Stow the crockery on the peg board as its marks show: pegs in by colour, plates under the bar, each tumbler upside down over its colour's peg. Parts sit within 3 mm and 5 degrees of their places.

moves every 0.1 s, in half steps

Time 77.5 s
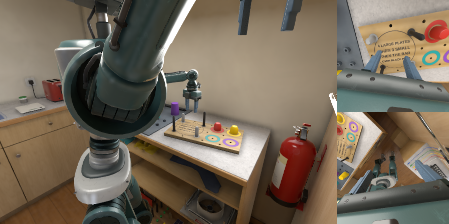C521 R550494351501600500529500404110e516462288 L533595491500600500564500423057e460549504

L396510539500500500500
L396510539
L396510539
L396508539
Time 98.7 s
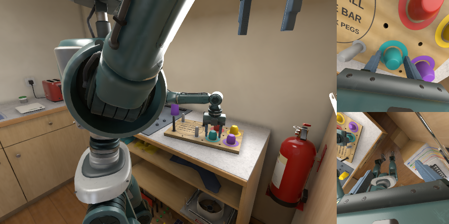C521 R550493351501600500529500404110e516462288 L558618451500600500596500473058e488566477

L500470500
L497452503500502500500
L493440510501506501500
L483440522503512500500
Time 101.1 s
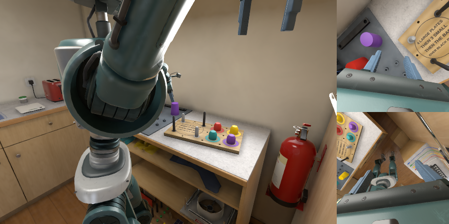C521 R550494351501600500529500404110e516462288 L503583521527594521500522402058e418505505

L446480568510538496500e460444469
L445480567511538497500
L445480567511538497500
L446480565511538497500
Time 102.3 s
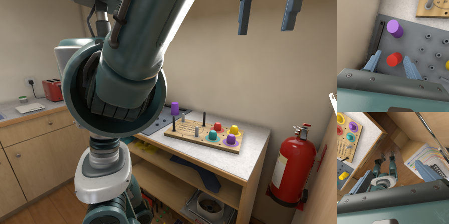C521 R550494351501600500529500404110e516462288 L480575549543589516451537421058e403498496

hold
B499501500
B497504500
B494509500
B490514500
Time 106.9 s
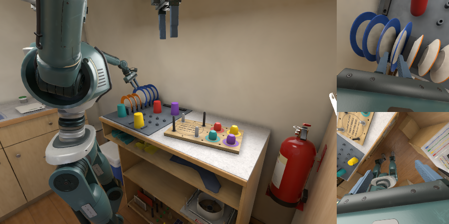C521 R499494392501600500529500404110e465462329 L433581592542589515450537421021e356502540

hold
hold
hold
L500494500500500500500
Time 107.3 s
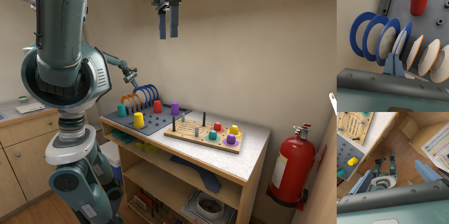C521 R499494392501600500529500404110e465462329 L433581592542589515450537421002e356502540

L500484500
L500468500
L500452500
L504438496
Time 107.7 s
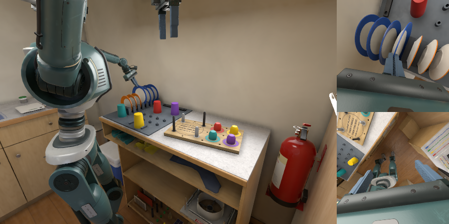C521 R499493392501600500529500404110e465462329 L433576592542590515450536421003e355500539

L510430490
L524432479
L539438468
L556448454
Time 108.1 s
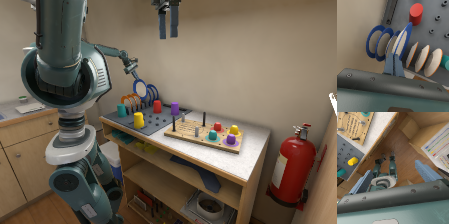C521 R499493392501600500529500404110e465462329 L438562588542590515450536421002e354497538

L568456446497500500500
L566466445493498498500
L556476449487498501500
L543488456480496502500
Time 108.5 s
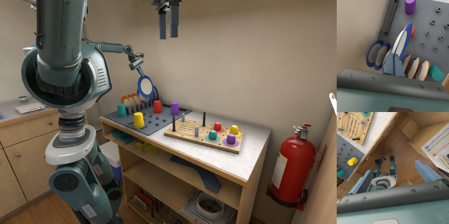C521 R499494392501600500529500404110e465462329 L451554577541590511451532419002e359499541

L533500460472494502500
L526508464467492504500
L525512465466492502500
L525512465466490502500
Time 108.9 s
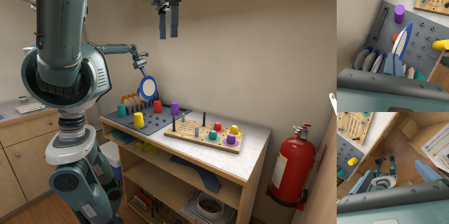C521 R499494392501600500529500404110e465462329 L457555569539592493455512412002e366506546

L525512462466490502500
L528514460465490504500
L529514458465488501500
L532516455465486501500
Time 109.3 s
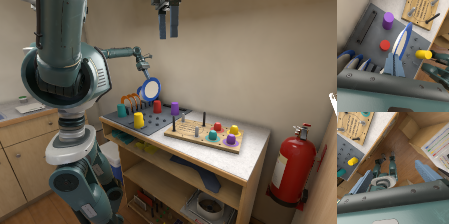C521 R499494392501600500529500404110e465462329 L463558560538588473462488408002e372513549

L533516454465486501500
L536516451465486501500
L538518453467484501500
L541520450467482501500
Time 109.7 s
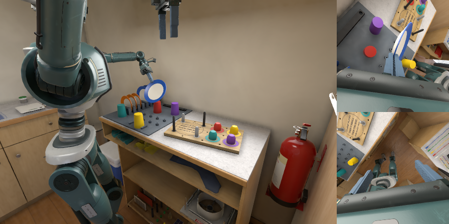C521 R499494392501600500529500404110e465462329 L470562550542580456473465410002e376519550

L543518447467482501500
L546520444469480502500
L549522442470480504500
L552524439472478505500
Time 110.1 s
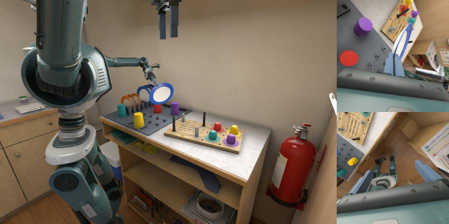C521 R499494392501600500529500404110e465462329 L480567539548569446486445418002e381525551

L554524437470478506500
L552526436470478506500
L555528433470478506500
L558528433472478508500
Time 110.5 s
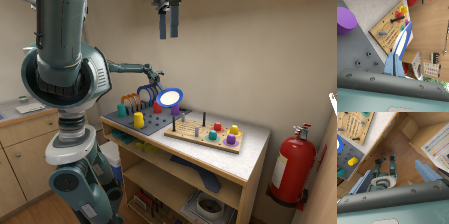C521 R499494392501600500529500404110e465462329 L492573525554560441503428430002e388534550

L559528432471478511500
L559528432473478512500
L558530430473478512500
L558530433474480511500
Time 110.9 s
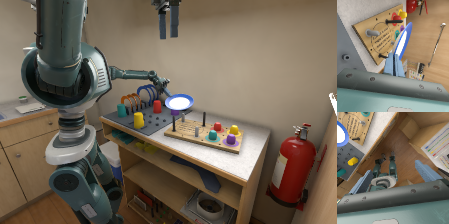C521 R499494392501600500529500404110e465462329 L504579510559553439520417447002e397544548

L556532435474480511500
L546532444477484511500
L536532457483488508500
L523526475489492505500
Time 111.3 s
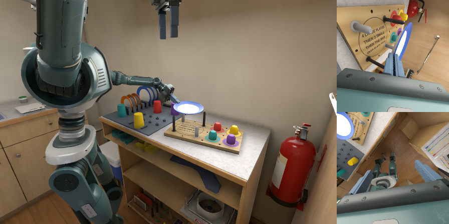C521 R499494392501600500529500404110e465462329 L514586498562548438532412464002e406552543

L510520487493496501500
L501510496
hold
hold
L500500500
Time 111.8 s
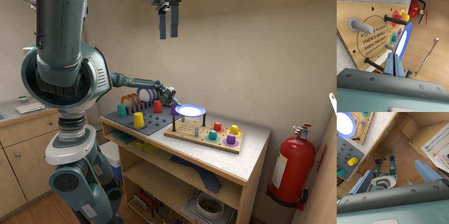C521 R499494392501600500529500404110e465462329 L516589497563547438533412467002e408554542

hold
hold
L500504500499498499500
L499510499
L499522499499498501500e501502499
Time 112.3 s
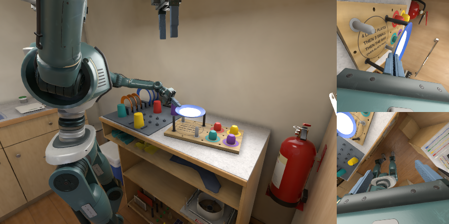C521 R499494392501600500529500404110e465462329 L516591496564547439533412467002e407555542

L499534499499498501500
L499544499
L499548499
L500548500
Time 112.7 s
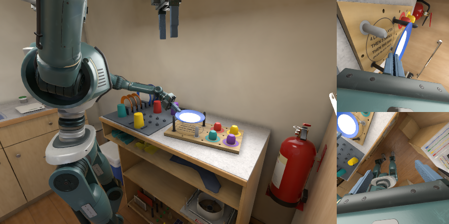C521 R499494392501600500529500404110e465462329 L515600496564547439534412468002e408558540

L500550500
L500546500
L500540500
L500534500
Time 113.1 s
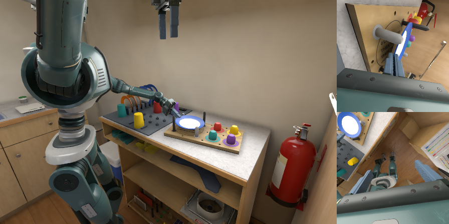C521 R499494392501600500529500404110e465462329 L515610496564547439534412468002e409563536

L500526500
L500514500
L500508500
hold
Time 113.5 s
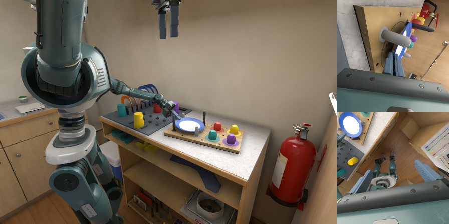C521 R499494392501600500529500404110e465462329 L515613496564547439534412468002e409566534

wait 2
L499500499
L499502499
L499504499
hold
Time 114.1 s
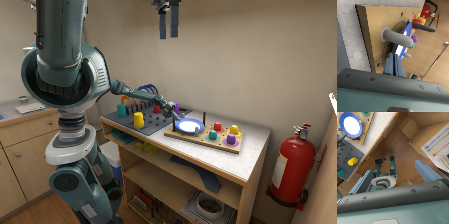C521 R499494392501600500529500404110e465462329 L515614496564547439534412468002e409566534

L499500499
hold
hold
hold
L500500500499500501510
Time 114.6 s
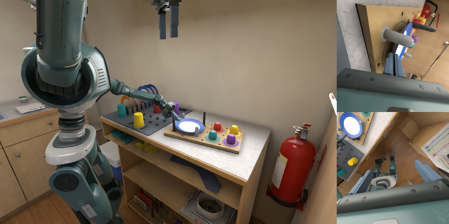C521 R499494392501600500529500404110e465462329 L515614496564547439534412468002e409566534

L500500500499500501506
L497500503
L493500507
L483498517
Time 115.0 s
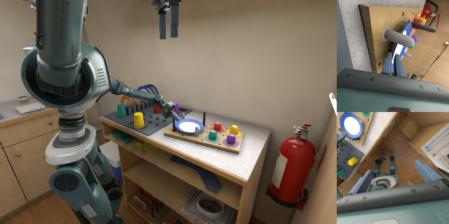C521 R499494392501600500529500404110e465462329 L514614497563547439535412468007e408566534

L471492528
L461480537
L457464542
L454456544504502501500e457452536
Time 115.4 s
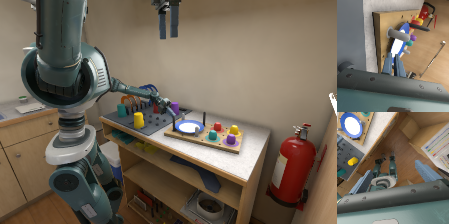C521 R499494392501600500529500404110e465462329 L507610504564547439535412468007e401562538

L455458546511504506500
L455466549518508510500
L455476551524512516500
L454484556528514518500
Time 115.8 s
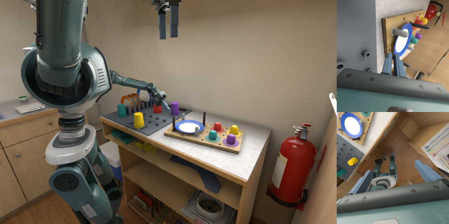C521 R499494392501600500529500404110e465462329 L496602516555561443540421453007e394550546

L455486557531514518500
L455484557532514516500
L455484557534514515500
L455484560532512513500
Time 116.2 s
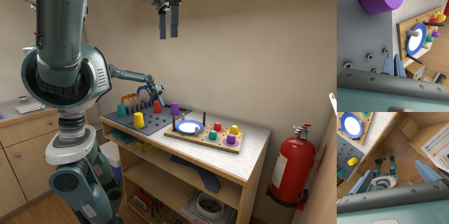C521 R499494392501600500529500404110e465462329 L488599526543577453542437435007e391540549

L454484561534512512500
L454482561535512511500
L455480563535514508500
L455478563534514506500
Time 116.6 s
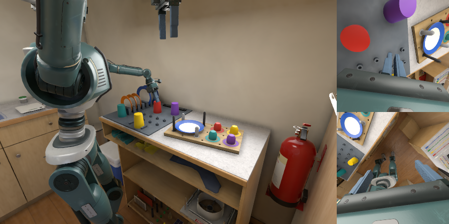C521 R499494392501600500529500404110e465462329 L477595541533591473538461416007e386532551

L453480564532514505500
L455478566532516502500
L453478567533518499500
L453476567533520499500
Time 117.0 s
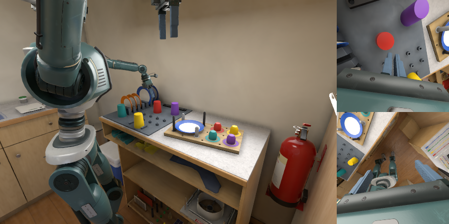C521 R499494392501600500529500404110e465462329 L467590556530595492527483405007e379523551

L453476567531522498500
L456476564528524495500
L458476563526524495500
L456476561524526496500
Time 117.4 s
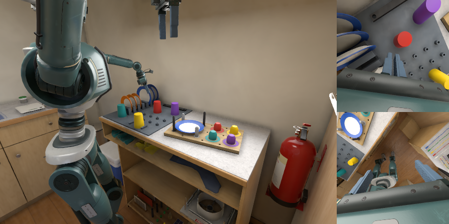C521 R499494392501600500529500404110e465462329 L458585569533594506510503401007e371513549

L458476560524528496500
L459476559523530495500e468468484
L459476559521530496500
L459476559520532498500
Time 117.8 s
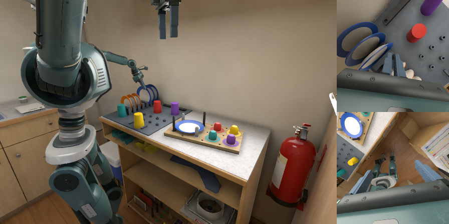C521 R499493392501600500529500404110e465462329 L450580580537592512491517402007e364505545

L459478556518534499500
L461478554518534499500
L462478553520534500500
L464480552518532502500
